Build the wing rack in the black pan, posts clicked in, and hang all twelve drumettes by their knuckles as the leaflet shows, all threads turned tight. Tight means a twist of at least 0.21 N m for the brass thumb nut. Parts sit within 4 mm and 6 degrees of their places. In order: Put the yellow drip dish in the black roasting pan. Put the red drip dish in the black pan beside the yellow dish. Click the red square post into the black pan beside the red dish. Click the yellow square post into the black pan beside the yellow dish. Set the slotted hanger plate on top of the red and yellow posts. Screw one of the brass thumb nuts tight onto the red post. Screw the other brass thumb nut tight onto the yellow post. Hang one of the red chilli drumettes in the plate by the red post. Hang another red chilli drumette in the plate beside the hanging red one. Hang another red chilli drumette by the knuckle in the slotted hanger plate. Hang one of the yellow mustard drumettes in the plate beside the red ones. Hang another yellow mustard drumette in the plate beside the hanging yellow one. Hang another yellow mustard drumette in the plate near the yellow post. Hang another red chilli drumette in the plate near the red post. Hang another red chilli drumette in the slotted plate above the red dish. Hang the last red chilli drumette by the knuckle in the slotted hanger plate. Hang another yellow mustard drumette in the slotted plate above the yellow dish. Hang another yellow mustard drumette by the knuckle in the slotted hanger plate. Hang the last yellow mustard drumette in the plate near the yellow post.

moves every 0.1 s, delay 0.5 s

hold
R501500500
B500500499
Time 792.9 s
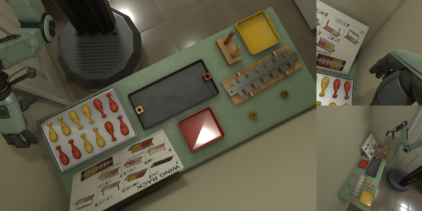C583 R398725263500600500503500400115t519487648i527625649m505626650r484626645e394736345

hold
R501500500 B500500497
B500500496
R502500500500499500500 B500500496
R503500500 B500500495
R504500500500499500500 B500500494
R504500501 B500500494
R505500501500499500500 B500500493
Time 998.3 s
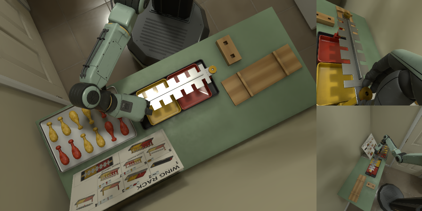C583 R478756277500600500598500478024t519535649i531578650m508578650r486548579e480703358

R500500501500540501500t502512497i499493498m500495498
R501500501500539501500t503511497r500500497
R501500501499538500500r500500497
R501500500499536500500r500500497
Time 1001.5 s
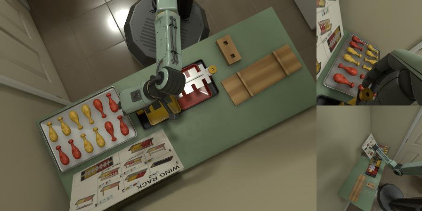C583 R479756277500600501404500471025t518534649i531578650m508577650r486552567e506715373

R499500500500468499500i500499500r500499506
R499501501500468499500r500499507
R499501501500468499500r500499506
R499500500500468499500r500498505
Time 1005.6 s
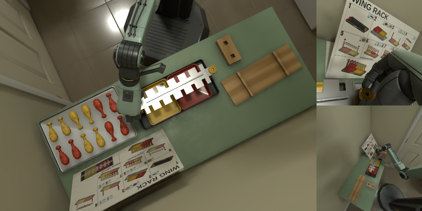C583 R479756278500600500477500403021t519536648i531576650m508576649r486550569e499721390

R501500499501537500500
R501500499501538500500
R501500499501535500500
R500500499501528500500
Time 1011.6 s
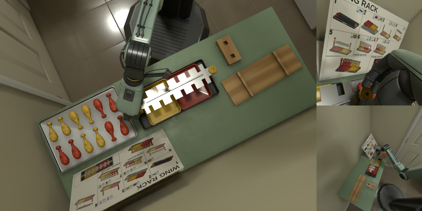C583 R479756278500600500460500408021t519536649i532577650m508576650r486550568e499721390

R500500499500538500500
R500500499501535500500
R500500499501528500500
R500500499501516500500
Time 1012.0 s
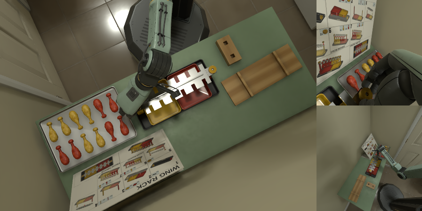C583 R479756278500600500421500439021t518536649i532576650m508576650r486552567e503720385

hold
hold
hold
R500500499501498500500t503509498i499496499m500497499
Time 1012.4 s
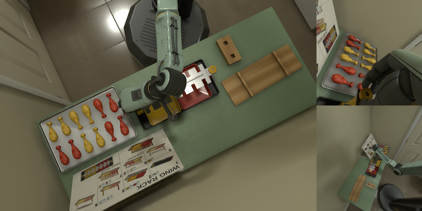C583 R479756278499600499401499489021t518536649i531576650m508576650r486552567e506715372

R500500500501495500500t501503500i500499500m500499500
R500500500500486499500t500499500i500501500m500501500
R499500500500476499500
R499501500500468500500t500499500i500501500m500501500
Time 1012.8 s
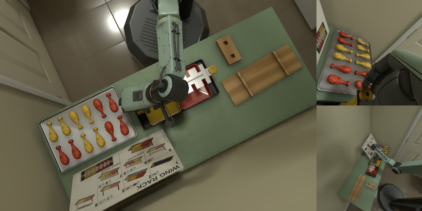C583 R479756278499600500400499498021t518536649i531576650m508576650r486552567e507713368

R500500501500463500500i500501500m500501500
R500500501500462500500t500498500i500503500m500503500
R500500501500464500500i500503500m500504500
R499501501500465500500m500502500
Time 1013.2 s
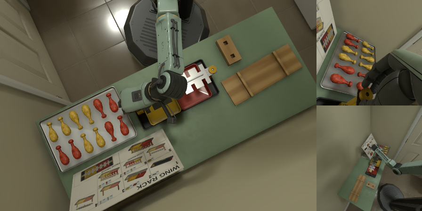C583 R479756278500600500402500482024t518534649i532577650m508577650r486552567e506714370

R499501500499467499500i500502500r500498504
R499500500499468499500t501500500i499501500r500499506
R499500501500468499500r500499506
R500500501500468499500i499499500r500499506
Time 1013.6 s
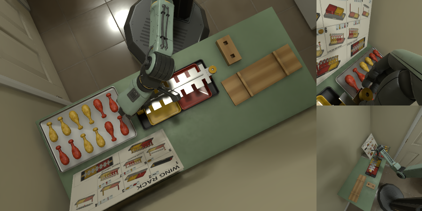C583 R479756278499600501425500434028t518532649i532579650m508579650r486552567e503719383

R500500500500468499500r500499505
R499500500500468500500r500498505
R499501500500467500500
R499500499501466499500
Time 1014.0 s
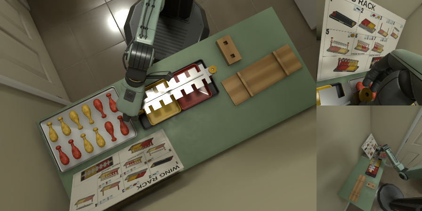C583 R479756278499600500467500406030t518531649i531581650m508581650r486551572e500721389

R499500500501466499500r500500501
R499500500501463499500
R500501500501461500500
R500500499501460500500
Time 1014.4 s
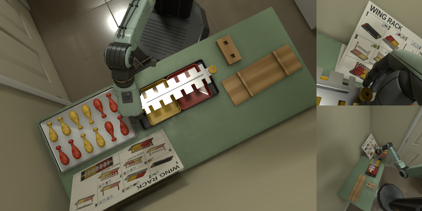C583 R479756278498600500516500401030t519531649i530580650m508581650r486549578e496720387

R500500499501460499500
R499499499501465499500
R500499500501471500500
R500499500501482500500
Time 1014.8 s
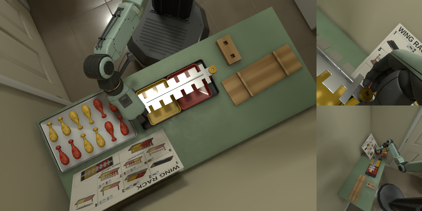C583 R478756278499600500565501424030t519531649i530580650m508581650r486548580e488716377

hold
hold
R500500501500501500500t501503500i500497500m500498500
R500500501500502500500t501506500i500493500m500495500
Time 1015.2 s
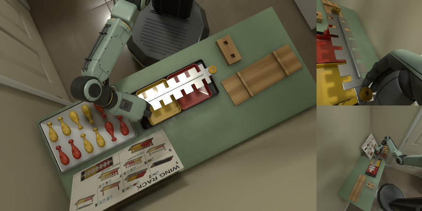C583 R478757277499600500595501470030t519531649i530580650m508581650r486548580e481706362

R501500501500504500500t500506500m500495500
R500500500500508500500t500506500i500499499m500498500
R499500501500516500500t501505499i500496499m500499499
R500500501499524500500t501508497i499494498m500497498r500500497
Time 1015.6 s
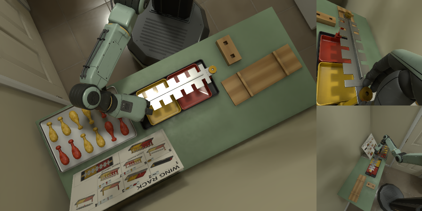C583 R478756277499600500598501480030t519532649i530580650m508581650r486548580e480703357

R500501501499532500500t502510497i499492498m500495498r500500496
R500500500500537500500t502510497
R500500500500539500500r500500497
R500500500499539500500r500500497
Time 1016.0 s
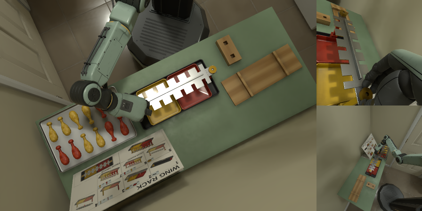C583 R478756278499600500596501471023t519535650i531578651m508577651r486548580e481704360

R501500501499538500500r500500497
R501500501500536500500r500501497
R500500500500534501500r500501497
R501500500500532501500
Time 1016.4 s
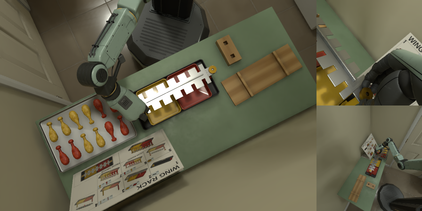C583 R478756278500600501570501428021t519536649i531577650m508577650r486549576e485713372

R501500500499532500500t502510497r500501497
R501500500499532500500
R501500500500532500500
R501500500501531500500r500501498
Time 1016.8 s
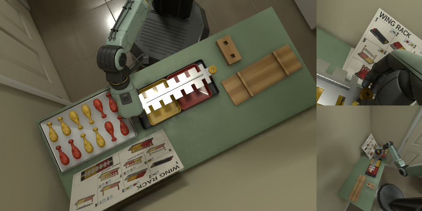C583 R479756278500600501520501402021t519536649i531577650m508577650r486549572e493719385

R500500500501532501500
R500500499500533501500
R501500500500534500500
R500500500500536500500t503511497
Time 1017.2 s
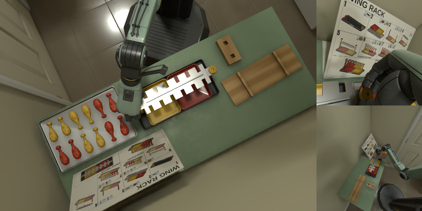C583 R479757278500600500471500404021t519536648i531576650m508577650r486550569e499721390

R500500499501538500500
R500500499501538500500
R500500499500534500500
R500499500501528500500
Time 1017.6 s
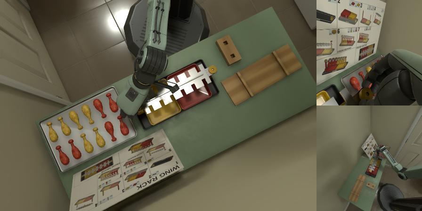C583 R479757278500600500429500429021t519536648i531576650m508576650r486551567e502721387

R500499500501516500500
hold
hold
hold
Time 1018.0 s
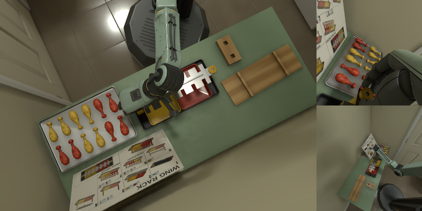C583 R479757278500600499402500478021t519536648i531576650m508576650r486551567e505716375

hold
R500500500500499500500t503508499i499495499m500497499
R500500500500495500500t501503500i500498500m500499500
R500500500500486500500t500499500i500501500m500501500
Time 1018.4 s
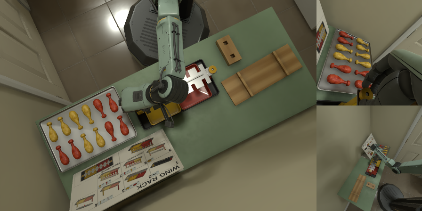C583 R479757278499600500400499498021t519536648i531576650m508576650r486551567e507713368

R499500500500476499500
R499500501500468499500i500501500m500501500
R500500501500463500500t500500499i500501500m500501500
R500500501500462500500t500498500i500503500m500503500
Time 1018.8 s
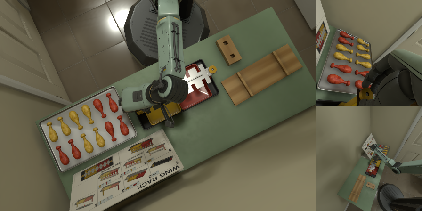C583 R479757278499600500400499496022t519536649i531576650m508576650r486551567e507713368

R500500501499464500500
R499500501499466500500r500499501
R499500500500467500500r500498506
R499500500500467499500r500498509
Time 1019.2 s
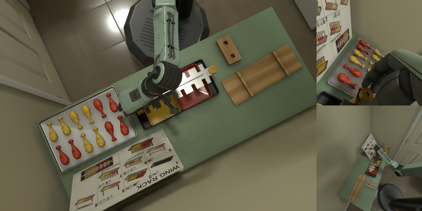C583 R479757278500600501409500458025t520534649i531578651m508578650r486551567e505717377

R499501500499468499500r500499509
R499501500499468499500r500499506
R500500501500468500500i499500500
R500500500500468500500r500500502
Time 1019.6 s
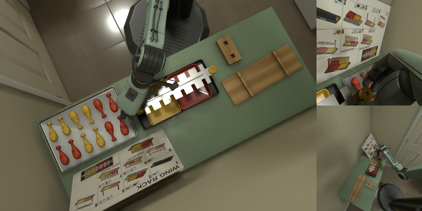C583 R479756278499600501444500417030t519532649i531581650m508581650r486551568e502721387

R499501500501468499500
R499500499501467499500
R499500499500465499500
R499500500500463499500
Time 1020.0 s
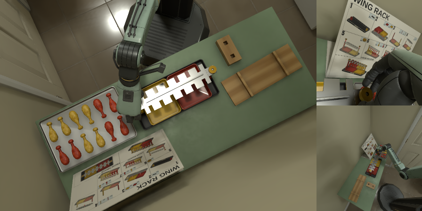C583 R479757278499600500491500400030t519532649i531581651m508581650r486548578e498721389

R499500500501461500500
R500500500501460500500
R500500499501460500500
R500499499501464500500
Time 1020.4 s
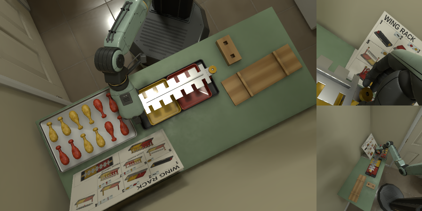C583 R479757278499600500540500408030t519532649i531581650m508581650r486549579e492719383

R500499500501471499500
R500499501501483499500
R500499501501494500500
hold
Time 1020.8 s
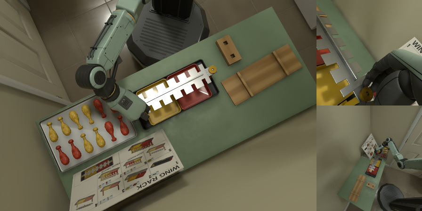C583 R478757278499600499584500446030t519532649i530581650m508581650r486549579e485712370

hold
Rt500501500i500497499m500498500
R500501499500501500500t500505500i500493500m500495500
R500500499500504500500i500494500m500495500
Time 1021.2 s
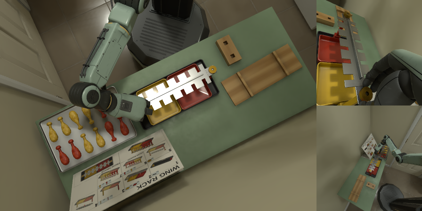C583 R478756278500600500598500480030t519532649i530581650m508581650r486549579e480703358

R500500500500508500500t500505500i500500499m500495500
R500500501500516500500t500502499i500497499m500499499
R500500501500524500500t501506498i499494498m500498498r500500498
R500500501500532500500t502509498i499492499m500497498r500500496
R500500501499537500500t502510498m500495499
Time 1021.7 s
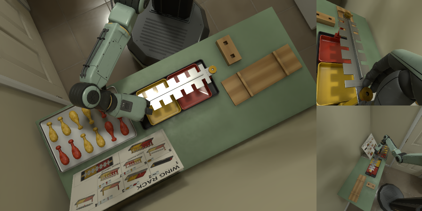C583 R478757278500600500598500479027t520533649i531579650m508579650r486549579e480703358

R500500501499539501500m500496499r500500497
R500500500500539501500i499494498r500500497
R500501500500538500500r500500497
R500501500499536500500r500501497
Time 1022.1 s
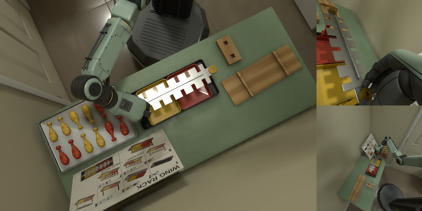C583 R479757278500600501590500457023t519535648i531577650m508577650r486549579e482708364

R500500501499534500500r500501497
R501500500500532500500
R501501500500532501500r500501497
R501500500500532501500
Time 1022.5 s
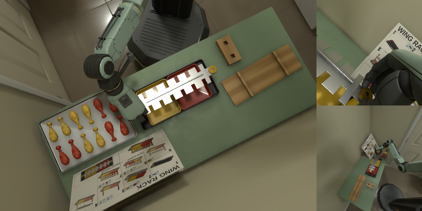C583 R479756278500600501552501414021t519536649i531576650m508576650r486549574e489717379

R501500500500532500500
R501500500500532500500r500501498
R500500500500532500500
R500500499500532500500
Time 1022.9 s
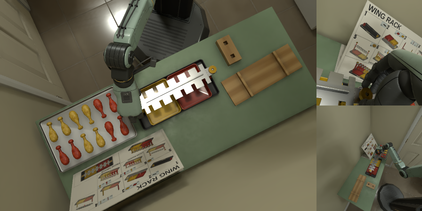C583 R479757278500600500502500400021t519536649i531576650m508576650r486550571e496721388

R501500499501534501500
R501500499501536501500
R500501499500538500500
R500500499500538500500
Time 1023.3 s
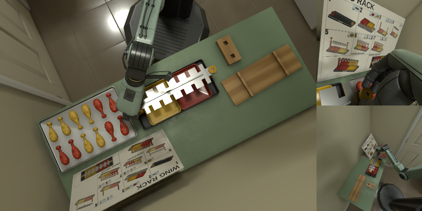C583 R479757278500600500454500411021t519536649i531576650m508576650r486551568e500721389

R500500499501534500500t503510498
R500500499501528500500
R500500500501516500500
hold
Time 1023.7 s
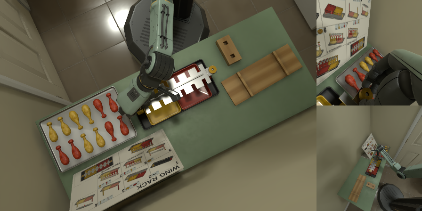C583 R479757278500600500416500445021t519536649i531576650m508576650r486551567e504719382

hold
R500500500500498499500t503507498i499496499m500497499
R500500500500495500500t501502500i500499500m500499500
R500500500500486500500t499500500i500501500m500501500
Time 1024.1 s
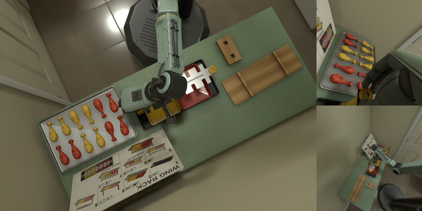C583 R479757278499600500400499493021t519536649i531576650m508576650r486551567e506713369

R500500500500477500500t499500500
R500501500500469500500t500499500m500501500
R500501501500464500500i500501500m500501500
R499500501500463500500t500497500i500503500m500503500
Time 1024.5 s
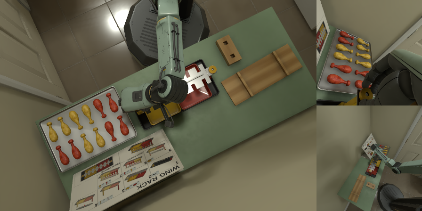C583 R479757278500600500400500497021t519536649i531576650m508576650r486551567e506713368

R499500501500464499500i500503500
R499500500499465499500r500499502
R500500500499467500500r500499506
R500500501499468500500t500501500r500499508
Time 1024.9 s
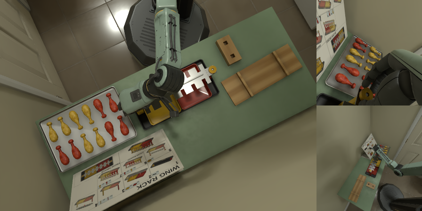C583 R479757278500600500406500465025t519534649i531577650m508578650r486551567e505717376

R499500501500468499500i499500500r500499507
R499500500500468499500r500499506
R499500499500468499500r500499504
R499500500500468499500r500499503
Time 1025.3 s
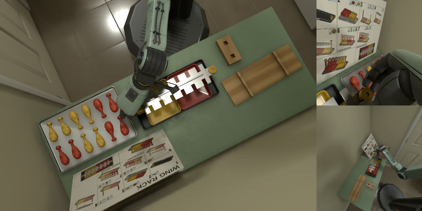C583 R479757278500600501439500421030t519531649i531580650m508581650r486551567e502721387

R499500500500468500500
R499500499500467500500
R499501500500465499500
R499500500501463499500
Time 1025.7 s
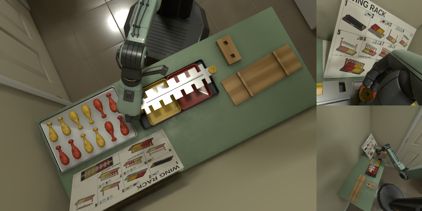C583 R479757278499600500484500401030t519532649i531581650m508581650r486549577e498721389

R499500500501461500500
R500500499501460500500
R500500499501460499500
R500499500501464499500
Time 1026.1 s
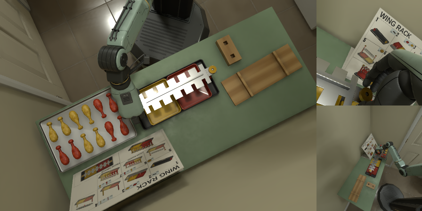C583 R479757278499600500533500405030t519532649i530581650m508581650r486548579e493719384

R500499500501470500500
R500499500501482500500
R500499500500493500500
R500500501500499500500
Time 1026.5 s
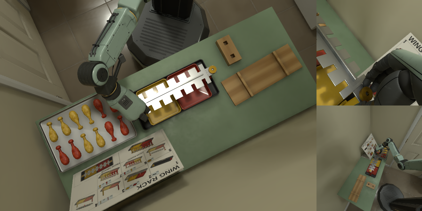C583 R478757278499600500579501439030t519532649i530581650m508581650r486548579e485712370

hold
Rt500502500i500498500m500499500
Rt500506500i500495500m500495500
R500500500501501500500t500506500i500494500
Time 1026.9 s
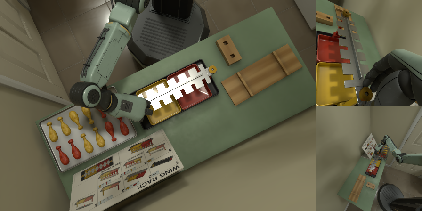C583 R478757277500600500598500479030t519532649i530581650m508581650r486548579e480703358

R500500500501504500500t500506500i500499500m500495500
R500500500500506500500t501504499i500497499m500499499
R500500501499514500500t501508497i499495498m500498498r500500498
R500501501500523500500t502511496i499493498m500496497r500500496
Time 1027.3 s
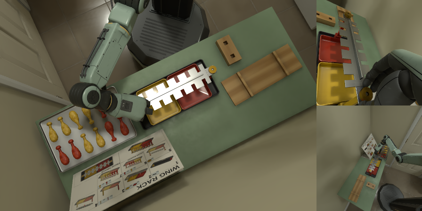C583 R478757278500600500598500480028t519533649i530580650m508580650r486548579e480703358

R500500500500531500500t502511497
R500500500500536501500m500496499r500500496
R500500501499539501500r500500497
R501500500499540500500r500500497
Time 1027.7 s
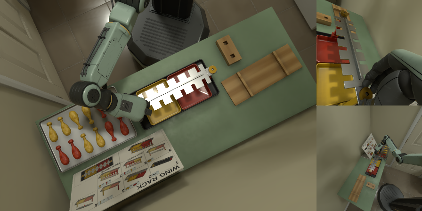C583 R478756277500600500596500472023t519535649i531578650m508577650r486548579e480704359

R501500500500538500500r500501497
R500500500500536500500
R500500500499534501500r500501497
R501500500500532501500
